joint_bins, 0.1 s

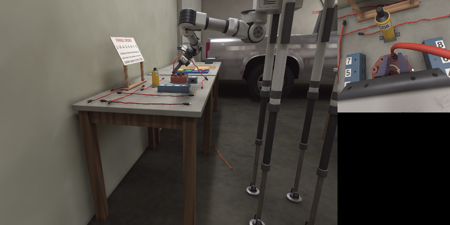R joints -28 103 108 126 -48 -79 -110, 721 -197 915, 67 2 -74, 3 -100 0, 24. Torso joints 662. Base. Camera 354 1305 1102, 26 -92 -31, -96 -26 -3

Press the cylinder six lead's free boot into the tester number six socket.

128 128 128 129 128 128 128 55 128 128 128 128
